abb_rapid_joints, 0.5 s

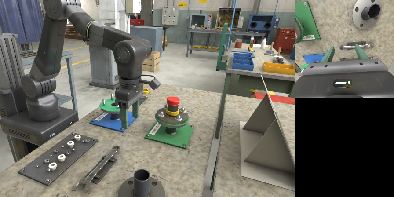R joints 6 41 62 0 77 -6, 635 -127 186, 0 0 -100, 0 -100 0, 68. Torso joints 462. Base. Camera 910 -653 523, -35 85 -40, 92 39 3
MoveAbsJ [6.2,41.0,61.8,0.3,77.3,-6.3], vmax, fine, tool0;
g_MoveTo 67.6;
Set_torso [461.5];
Set_base [0.0,0.0,0.0];

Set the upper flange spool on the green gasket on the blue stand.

MoveAbsJ [13.2,56.4,37.6,0.1,85.8,-13.2], vmax, fine, tool0;
Set_base [-0.1,0.1,0.0];
